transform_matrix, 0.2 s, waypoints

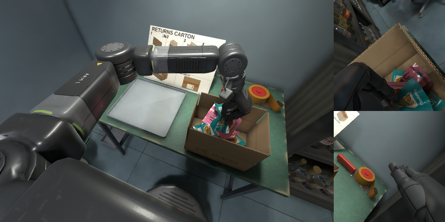R 427 -362 1041, 27 7 -96, 93 25 28, 30, tips 56 104 75, 27 144 97, 4 154 102, -17 145 98, -40 123 85. L 422 -59 959, -1 22 -98, -2 98 22, 0, tips 16 -38 123, 22 -52 126, 3 -50 126, -12 -47 122, -28 -49 110. Base. Head 22 53. Camera 71 26 1399, 54 23 -81, 38 -92 -1
right matrix: -0.261 0.927 0.271 0.427 0.965 0.250 0.075 -0.362 0.002 0.281 -0.960 1.041; gripper: 0.030; thumb: 0.056 0.104 0.075; index: 0.027 0.144 0.097; middle: 0.004 0.154 0.102; ring: -0.017 0.145 0.098; little: -0.040 0.123 0.085
left matrix: -1.000 -0.019 -0.007 0.422 -0.020 0.976 0.216 -0.059 0.002 0.216 -0.976 0.959; gripper: 0.000; thumb: 0.016 -0.038 0.123; index: 0.022 -0.052 0.126; middle: 0.003 -0.050 0.126; ring: -0.012 -0.047 0.122; little: -0.028 -0.049 0.110
base: 0.000 0.000 0.000
head: 0.392 0.924

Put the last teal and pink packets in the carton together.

right matrix: -0.261 0.926 0.272 0.427 0.965 0.250 0.074 -0.363 0.001 0.282 -0.960 1.041; ring: -0.017 0.145 0.097
left matrix: -1.000 -0.019 -0.005 0.421 -0.019 0.976 0.215 -0.059 0.001 0.215 -0.977 0.921; thumb: 0.017 -0.049 0.120; index: 0.020 -0.044 0.122; middle: 0.005 -0.046 0.123; ring: -0.012 -0.047 0.121; little: -0.028 -0.049 0.109
head: 0.391 0.924
